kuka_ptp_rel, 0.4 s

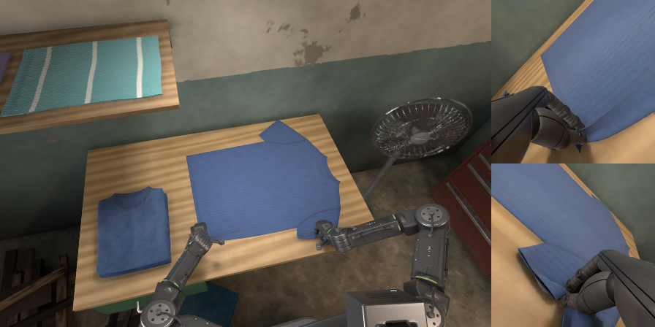R joints 95 46 -124 127 32 -67 104, 454 -152 14, 0 0 -100, 100 -4 0, 0, tips 13 31 105, 19 42 106, 3 43 105, -10 38 103, -24 40 92. L joints 86 62 -109 97 54 -40 53, 567 316 14, 0 0 -100, -100 4 0, 0, tips 13 -30 106, 19 -42 105, 5 -43 106, -10 -38 103, -24 -40 92. Torso joints 685. Base. Camera 82 292 1202, 55 -17 -82, -26 -97 2

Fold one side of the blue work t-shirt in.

R: PTP_REL {A1 3.80, A2 1.02, A3 1.89, A4 0.17, A5 6.10, A6 0.24, A7 -3.92}
R: GRIP(0.1)
L: PTP_REL {A1 1.46, A2 0.68, A3 0.38, A4 1.01, A5 2.02, A6 -1.66, A7 -1.65}
